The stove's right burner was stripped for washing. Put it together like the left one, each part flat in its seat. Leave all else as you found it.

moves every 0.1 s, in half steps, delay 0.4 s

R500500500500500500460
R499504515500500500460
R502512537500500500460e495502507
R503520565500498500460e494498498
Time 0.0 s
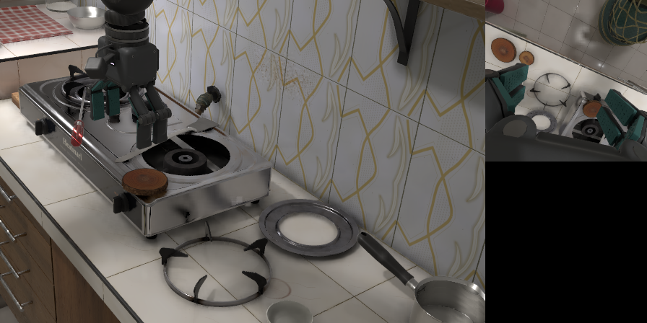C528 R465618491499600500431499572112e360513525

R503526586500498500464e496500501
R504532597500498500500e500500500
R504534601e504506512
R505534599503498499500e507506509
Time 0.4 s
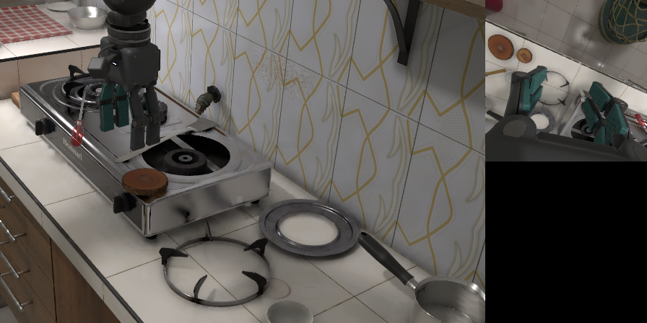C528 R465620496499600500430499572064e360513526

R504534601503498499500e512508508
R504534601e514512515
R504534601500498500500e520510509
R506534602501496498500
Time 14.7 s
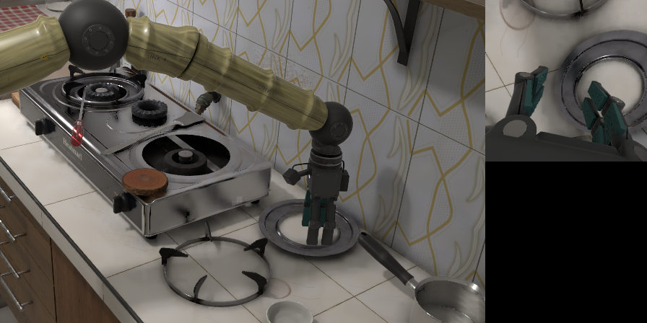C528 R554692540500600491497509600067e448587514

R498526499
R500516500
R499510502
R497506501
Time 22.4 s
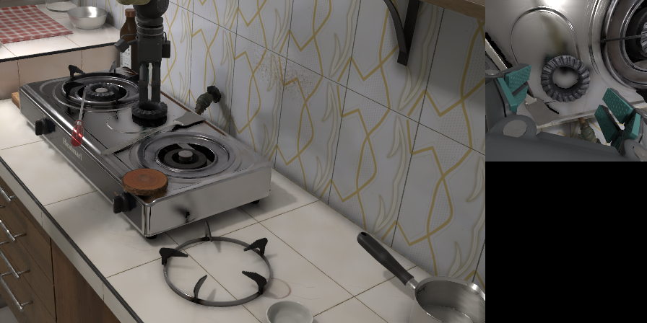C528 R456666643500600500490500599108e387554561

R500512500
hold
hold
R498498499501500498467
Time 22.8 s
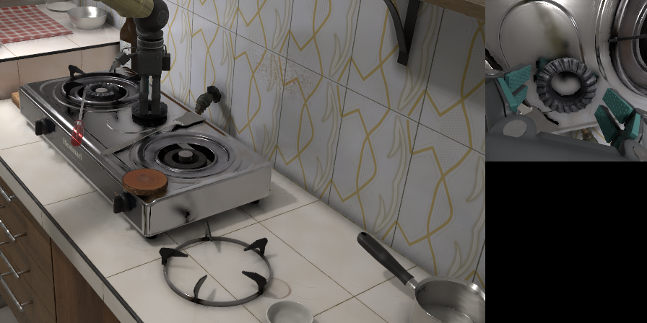C528 R456674643500600500490500599108e388558563

hold
hold
R500500500
R500496500
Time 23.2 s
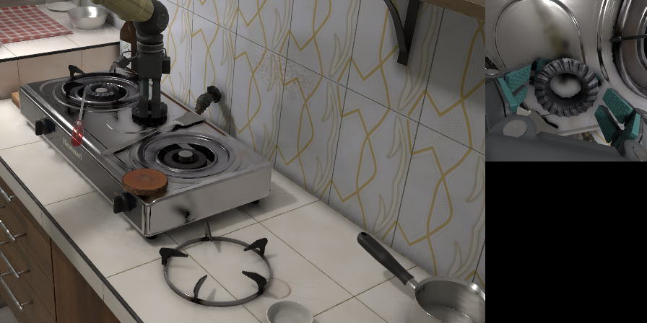C528 R456676643500600500490500599108e388558563

R500478500
R501452498
R503426492
R509416482
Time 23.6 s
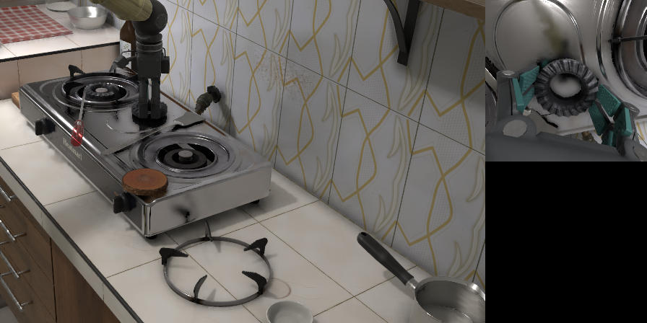C528 R456675643501600500490500599090e388558563

R525442454
R540476423
R547498410
R547506409
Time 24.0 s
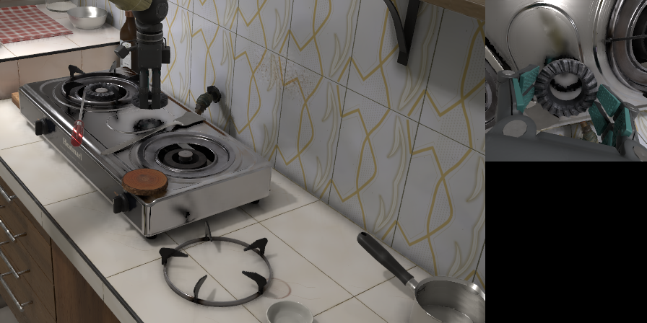C528 R456667642501600500490500599090e386553561

R544510412
R546514412
R549518411
R546524412
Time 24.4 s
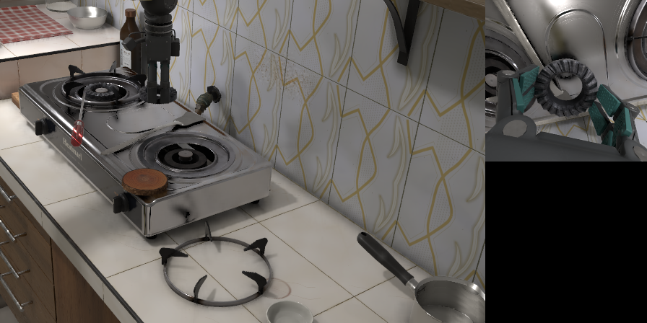C528 R464660628500600500490500599090e389545551

R542532417
R537538426
R527538448
R514534471
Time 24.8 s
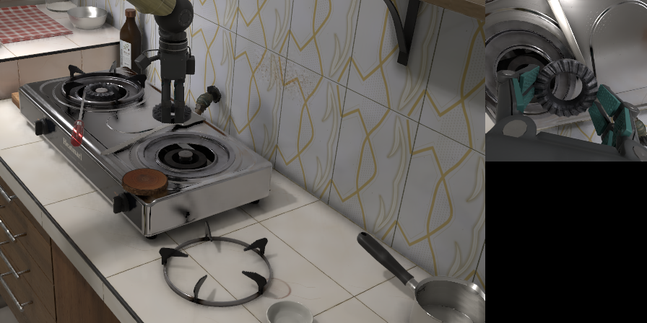C528 R474663609500600500490500599090e397541542

R503516491
R498502499
hold
hold
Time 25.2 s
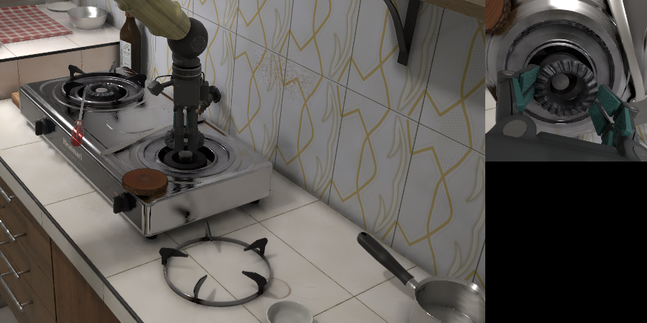C528 R482671593500600500490500599090e404541535

R500512500
R498522499
R498522499
R498514499
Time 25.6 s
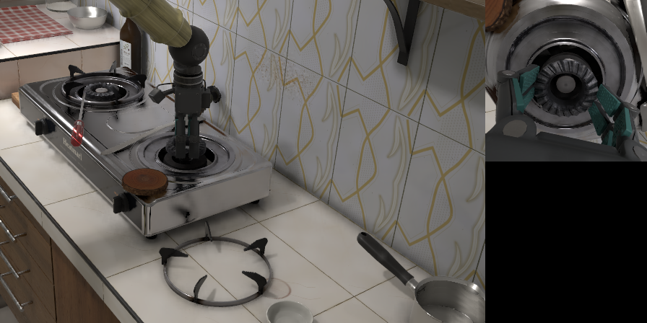C528 R482674592501600500490500599090e405542535

R498508499
R498506499
hold
hold
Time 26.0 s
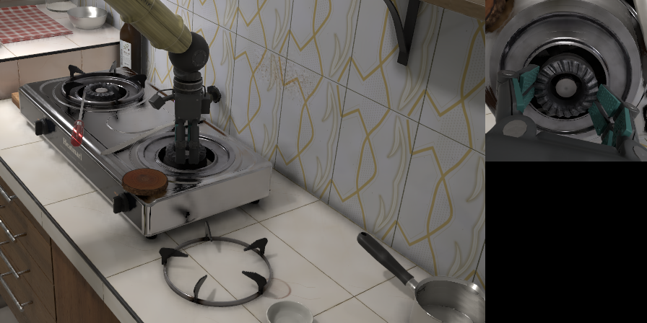C528 R483678592500600500490500599090e407544536

R499502502500500500510
R499502502500500500509
hold
hold
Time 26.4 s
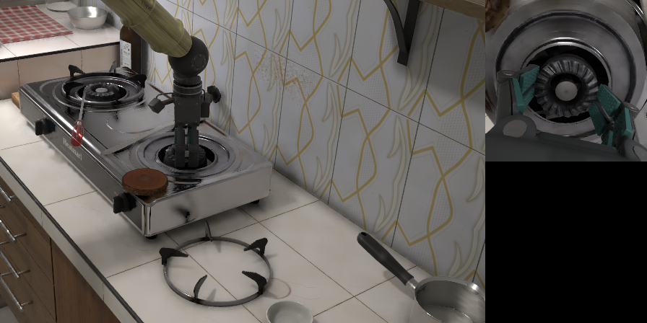C528 R482679591500600500490500599090e407545537

R499486497500498500500
R501466498
R502444484500490500500
R504432459500480500500
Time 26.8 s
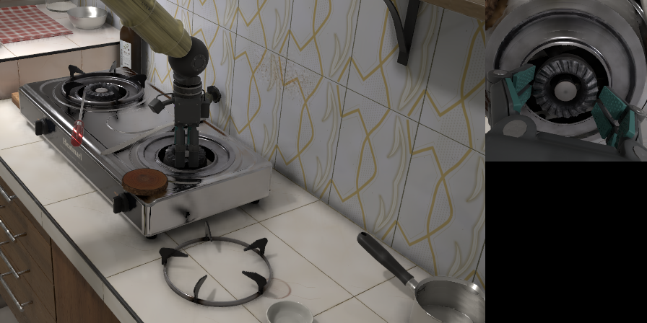C528 R482680592500600500490500599099e407545537

R511438434500472500500
R516456414499470502500
R515474404499470502460
R514486401500470500460
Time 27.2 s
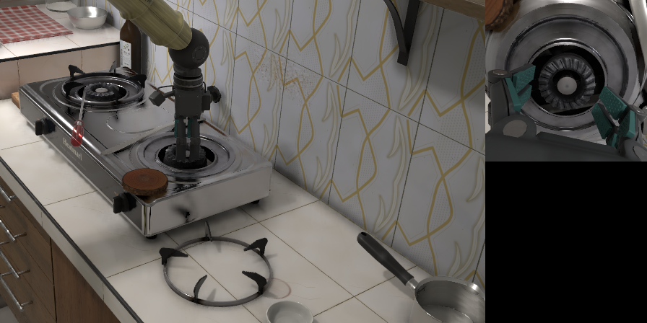C528 R483673590501600500486500599099e406541534

R514492401498470499460
R516496402497470501470
R516504400497470501500
R516508400500470500500
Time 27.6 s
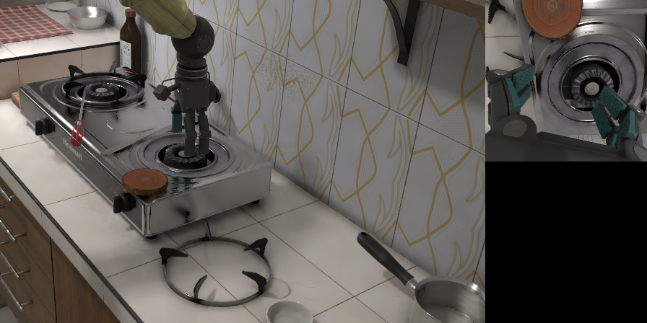C528 R485663573500600501465499594097e408532517

R514512401500470500500
R514514401498470499500
R516520402498470499500
R515524404498470499500
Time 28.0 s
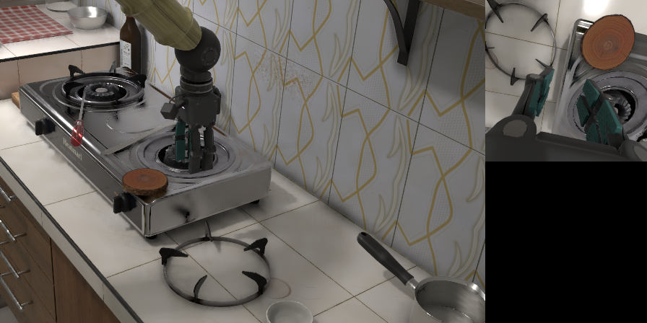C528 R489662551500600500444500583050e412528498

R514528405498470499500
R514534407500470500500
R512544413500470500500
R514554420498470499500
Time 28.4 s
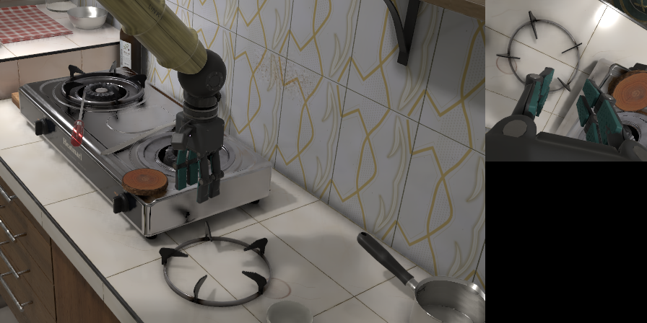C528 R492666529500600501427500568050e417528480

R511554440498474499500
R503548467498482499500
R501530485498490499500
R499512497
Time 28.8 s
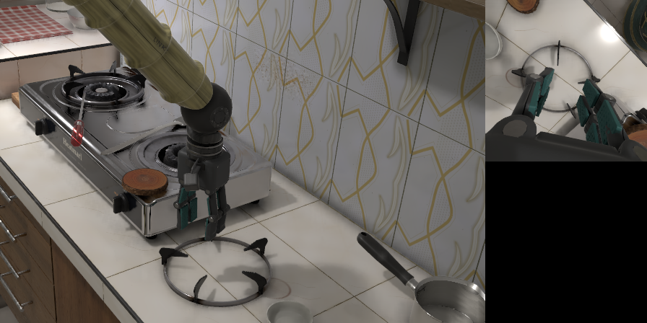C528 R495674509500600501413500549050e423532462

hold
R497498501500500500500
hold
R499510502500500500484
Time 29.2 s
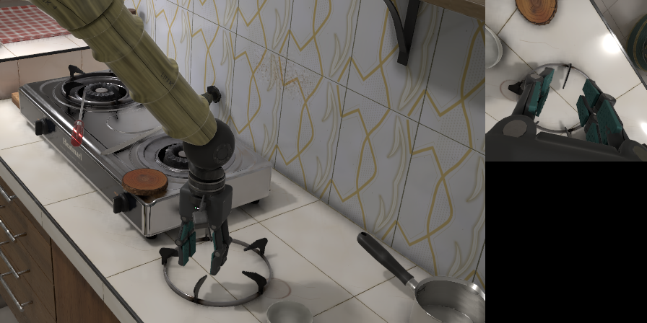C528 R497684500500600500407500536050e428538456

R499528502e515518501
R499540502500498500500
R499542502
R499536504
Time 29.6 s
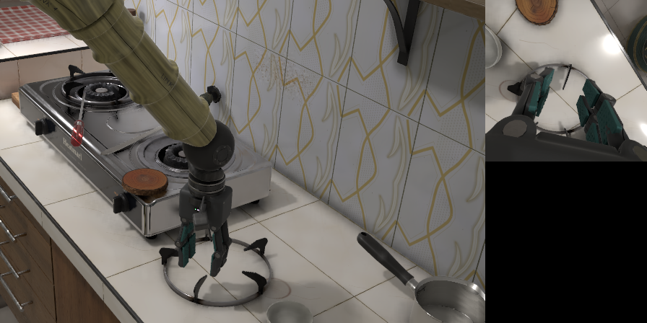C528 R497684500500600500407500536050e428538456

R499528504
R497520501
hold
hold
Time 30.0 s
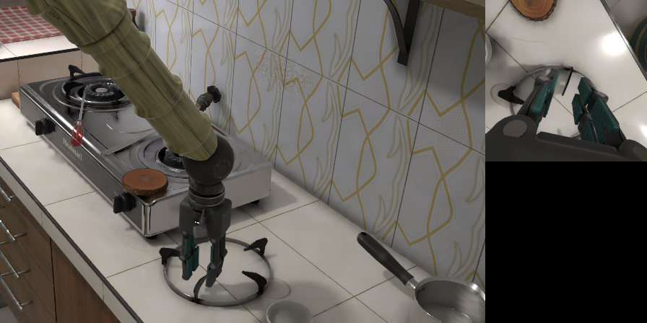C528 R497692500500600500406500535034e432542458

R499496502500500500466
hold
R500500500
hold
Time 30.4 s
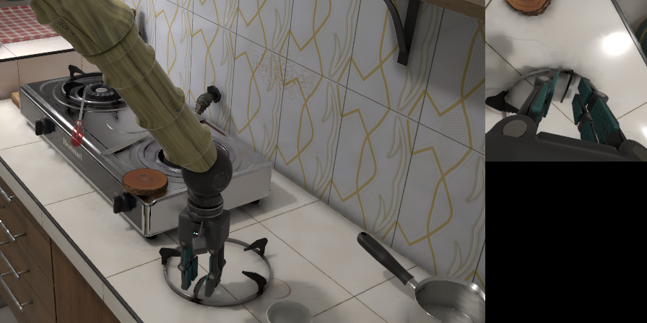C528 R497697500500600500406500535034e434545459

hold
hold
R500496500
R500476500
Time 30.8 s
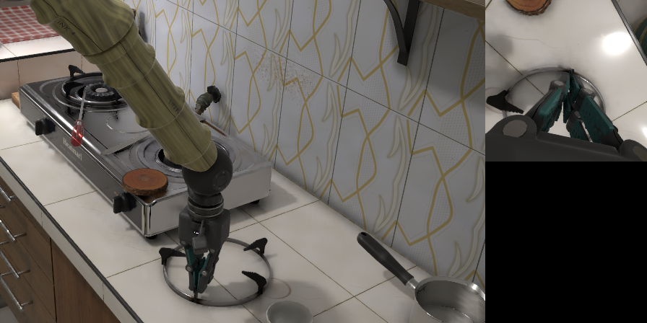C528 R497696501500600500406500535003e434545459

R499448502
R497418501
R497400501
R497392501
R498396506
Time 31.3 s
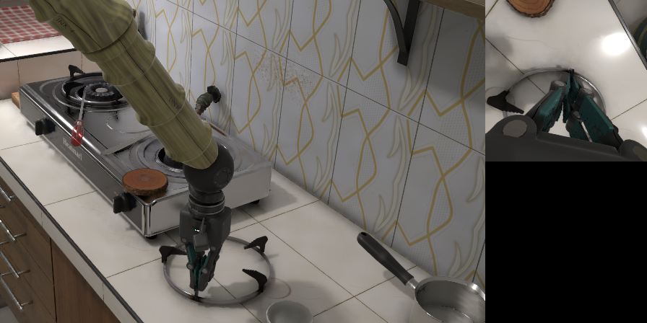C528 R497693500499600500406500535003e433544459

R489410532500504500500
R476428562500508500500
R468448584500510500500e472472543
R465460594502510501500
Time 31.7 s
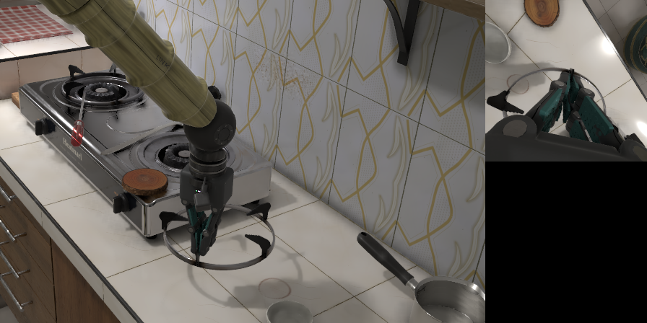C528 R497672501500600500406500535003e424534454

R467472594503510499500
R465478598503510499500
R462484601502508501500
R462486601502508501500
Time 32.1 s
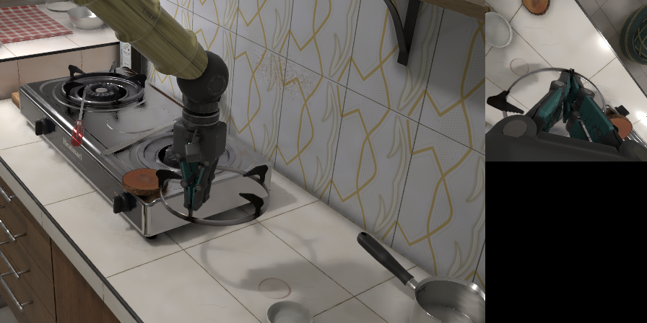C528 R492658515500600499409500540003e415526459

R463490597503510499500
R463494597503510499500
R463500599502510501500
R463508599502510501500
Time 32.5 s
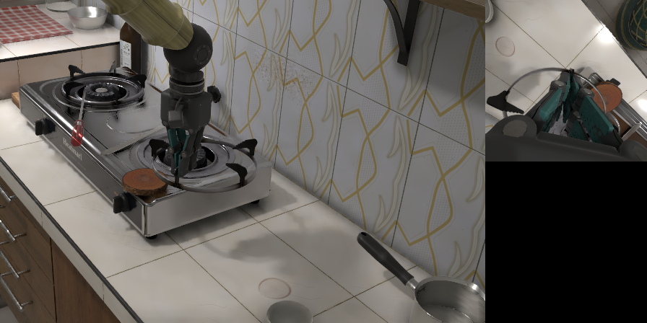C528 R484654536500600499412500547003e411522474

R465520594503510499500
R468532584503508499500
R477536558502506501500
R489536530502504501500
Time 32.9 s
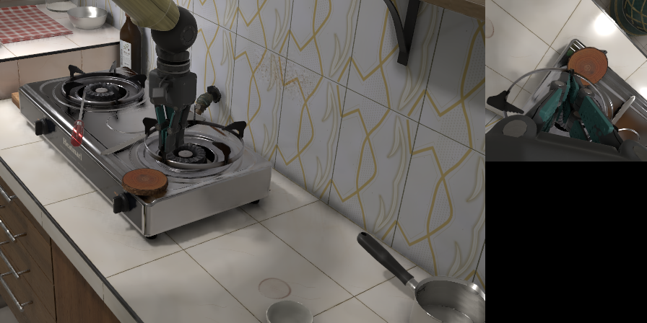C528 R476654558500600499416500554003e407522491

R497522509503502499500
hold
hold
hold
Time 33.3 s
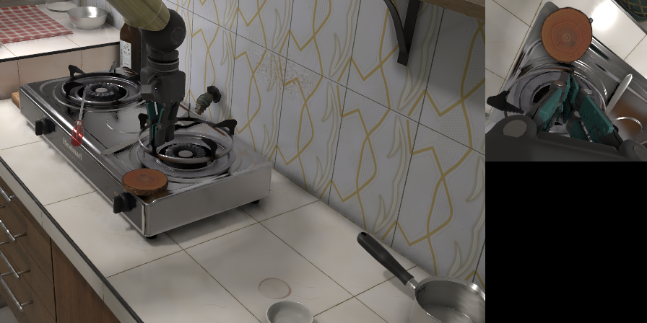C528 R470661573499600499419500558003e405526506

hold
hold
R501498498
hold
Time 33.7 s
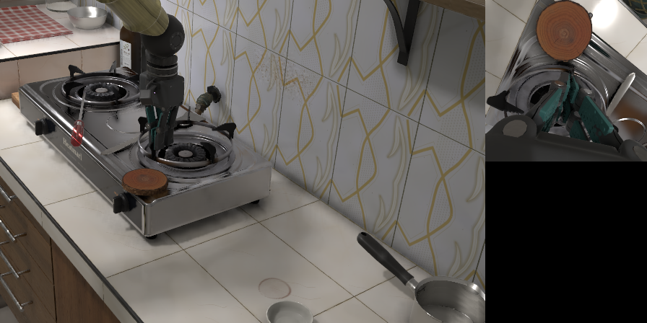C528 R470663574500600500419500559003e406527508

hold
hold
hold
R499512502
R499526504
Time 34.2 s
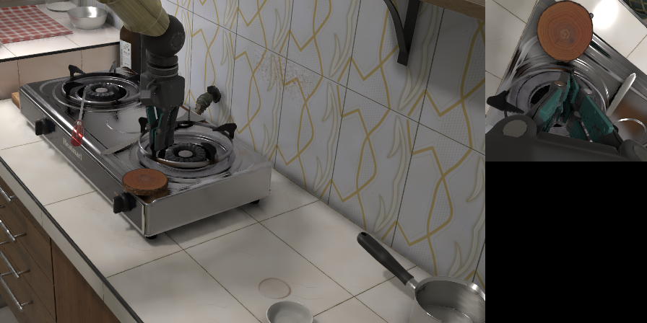C528 R470663574500600500419500559003e406527508

R499528504
R499518502
R498506499
R498502499501500498524
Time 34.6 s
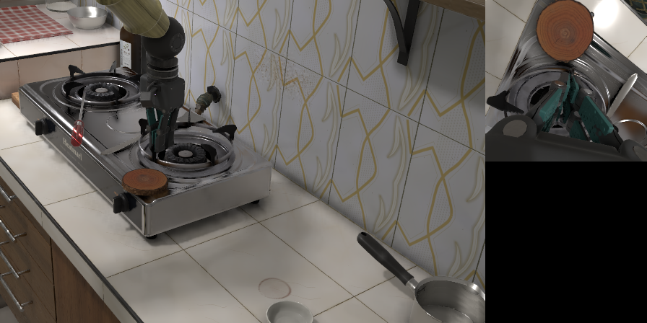C528 R470665574500600500419500559003e407528508

hold
R500500500500500500500
hold
R500496500
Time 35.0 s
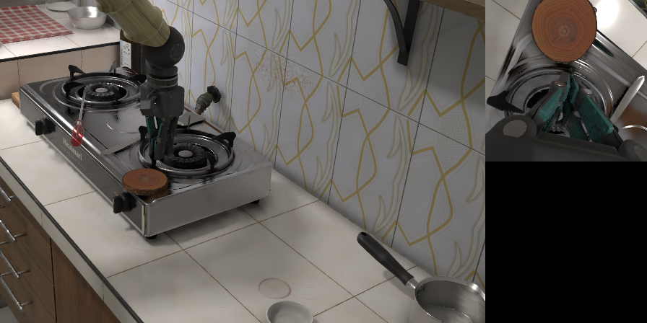C528 R470669574500600500419500559003e408530510

R499478502
R497454501
R492428497
R484414492500500500540e467460461
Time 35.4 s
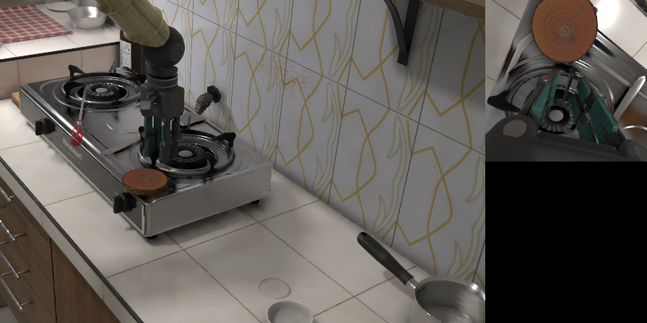C528 R470669574500600500419500559030e408530510

R459424483500500500540
R435444473500500500540
R420462467500500500540
R418472467499500502540
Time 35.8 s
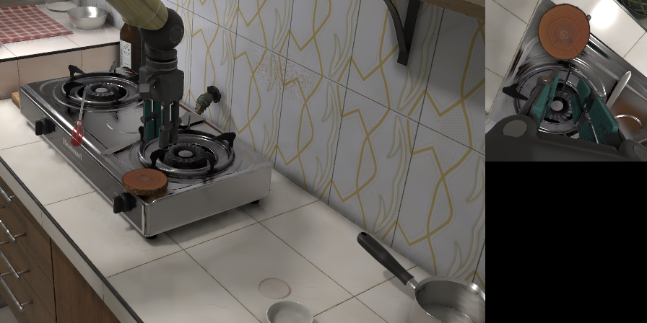C528 R469657574500600500419500559030e405525507

R435482473499500502527
R456490480
R478496490
hold
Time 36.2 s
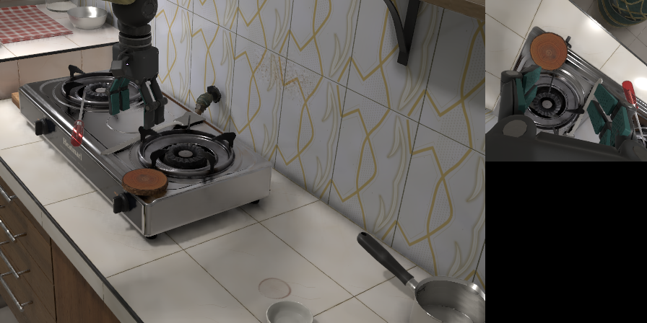C528 R455646568501600501419500559092e393515498

hold
hold
hold
hold
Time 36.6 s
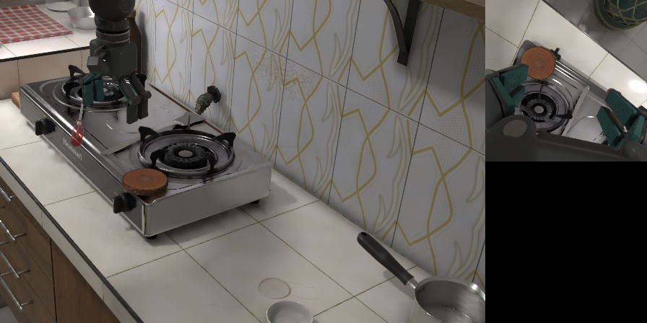C528 R447644564500600500419500559112e385510494

hold
hold
hold
hold
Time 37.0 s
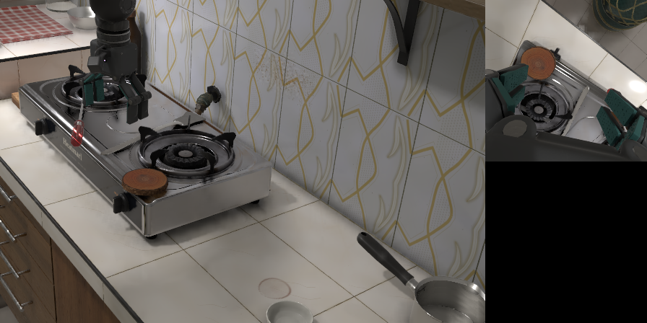C528 R447644564500600500419500559112e386510494

hold
hold
hold
hold
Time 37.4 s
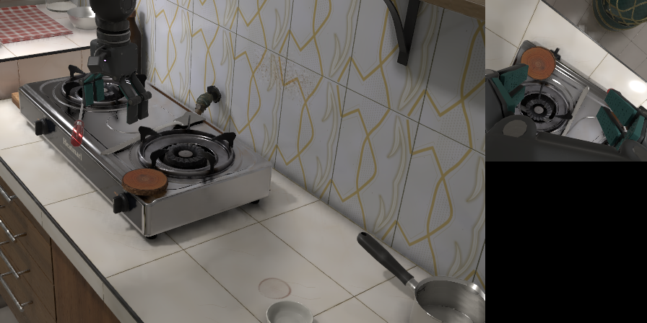C528 R447644564500600500419500559112e386510494

done
